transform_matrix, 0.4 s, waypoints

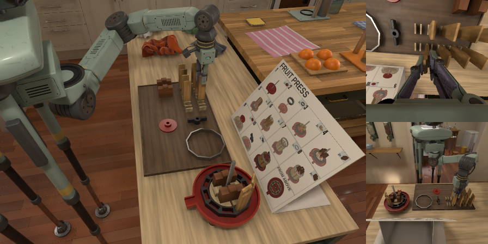R 712 -8 139, 0 0 -100, 18 98 0, 11. Base. Camera 301 -699 702, 30 64 -71, 91 -42 0
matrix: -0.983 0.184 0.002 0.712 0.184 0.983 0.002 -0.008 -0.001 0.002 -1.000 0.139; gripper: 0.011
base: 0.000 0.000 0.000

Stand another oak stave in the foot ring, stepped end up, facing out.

matrix: -0.850 -0.527 0.008 0.702 -0.527 0.850 -0.006 -0.077 -0.004 -0.009 -1.000 0.150; gripper: 0.000
